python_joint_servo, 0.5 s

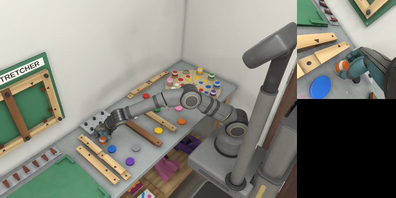R joints -35 50 17 63 -46 42 56, 529 405 21, 0 0 -100, 97 25 0, 33, tips 13 16 105, 18 61 105, 4 61 105. Torso joints 495. Base. Camera -224 878 1019, 52 -55 -65, -74 -68 -1
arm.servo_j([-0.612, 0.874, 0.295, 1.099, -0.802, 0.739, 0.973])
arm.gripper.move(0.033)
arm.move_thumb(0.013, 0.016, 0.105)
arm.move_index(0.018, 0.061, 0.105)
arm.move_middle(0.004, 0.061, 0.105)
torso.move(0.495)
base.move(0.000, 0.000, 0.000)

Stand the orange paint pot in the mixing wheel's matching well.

arm.servo_j([-0.576, 0.752, 0.295, 1.152, -0.759, 0.820, 0.977])
arm.gripper.move(0.015)
arm.move_thumb(0.014, 0.035, 0.100)
arm.move_index(0.017, 0.050, 0.102)
arm.move_middle(0.004, 0.055, 0.103)
